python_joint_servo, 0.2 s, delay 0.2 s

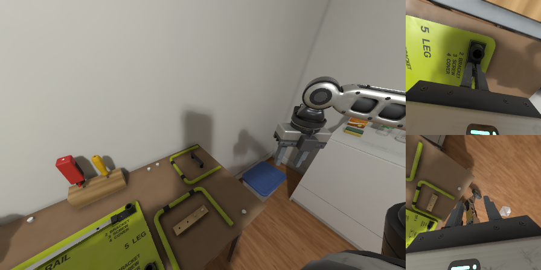R joints 66 101 -58 128 99 -94 59, 279 -399 266, 0 0 -100, -52 -85 0, 46. L joints 43 72 -60 77 -100 72 -75, 403 509 48, 0 1 -100, 98 22 0, 8. Torso joints 469. Base. Head -26 34. Camera 120 -38 561, 75 -36 -55, -43 -90 0
right.servo_j([1.156, 1.769, -1.004, 2.228, 1.733, -1.643, 1.037])
right.gripper.move(0.046)
left.servo_j([0.743, 1.258, -1.047, 1.340, -1.745, 1.256, -1.302])
left.gripper.move(0.008)
torso.move(0.469)
base.move(0.000, 0.000, 0.000)
head.move(-0.445, 0.586)

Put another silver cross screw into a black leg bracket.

left.servo_j([0.729, 1.244, -1.053, 1.324, -1.751, 1.233, -1.305])
left.gripper.move(0.000)
